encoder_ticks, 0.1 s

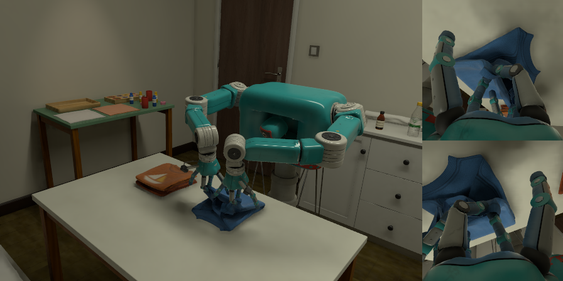R joints 91 16 -77 57 96 -94 -140, 503 -28 83, -17 -7 -98, -93 -31 18, 0, tips 0 -18 122, 75 0 122, 0 -6 121, -76 0 122. L joints 82 31 -69 70 -85 93 73, 510 105 83, -19 -6 -98, 93 31 -20, 1, tips 0 8 121, 76 0 122, 0 -7 121, -81 0 120. Torso joints 377. Base. Camera 1328 719 655, -70 -63 -33, -68 73 3
3081,2234,1174,2697,3145,980,452,0,0,-18,122,75,0,122,0,-6,121,-76,0,122,2981,2404,1266,2845,1079,3108,2877,1,0,8,121,76,0,122,0,-7,121,-81,0,120,377,0,0,2048

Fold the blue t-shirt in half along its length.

3077,2208,1171,2636,3142,977,415,0,0,-4,114,75,0,121,0,-26,105,-76,0,122,2976,2387,1261,2804,1078,3105,2850,0,0,4,119,75,0,122,0,1,117,-84,0,118,377,0,0,2048
